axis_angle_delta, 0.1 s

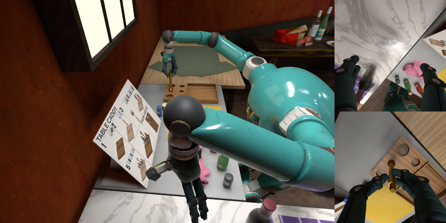R 554 -389 146, 0 1 -100, -77 -63 -1, 8, tips 0 -13 145, 12 10 146, -12 15 147. L 498 468 267, 0 -1 -100, 47 -88 1, 126, tips 0 75 145, 12 -74 147, -12 -74 147. Base. Camera 510 730 711, 5 -79 -61, -100 -3 -4

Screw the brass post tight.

right position: -0.1 0.1 0.0; rotation: 0.10 0.29 0.95 0.2; gripper: 1.4; thumb: 0.0 -0.2 0.0; index: 0.0 0.3 0.0; middle: 0.0 0.3 0.0
left position: 0.0 0.0 0.0
base: 0.0 0.0 0.0
